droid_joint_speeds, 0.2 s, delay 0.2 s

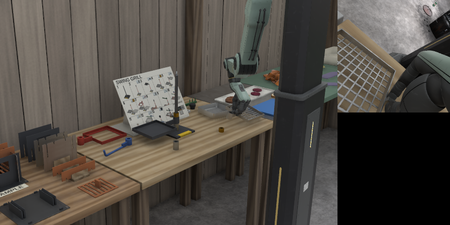R joints 49 23 60 -10 -103 136, 375 -379 68, 29 8 -95, -95 13 -27, 0, tips 18 45 148, 22 65 150, 8 54 76, -14 54 135. Torso joints 797. Base. Camera -789 1688 887, 58 -74 -33, -79 -62 0

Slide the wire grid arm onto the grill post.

[-0.02, -0.02, 0.05, -0.04, -0.01, -0.07, 1.00, 0.000, 0.000, 0.000, 0.000, 0.000, 0.000, 0.000, 0.000, 0.000, 0.000, 0.000, 0.000, 0.000, 0.000, 0.000, 0.00]
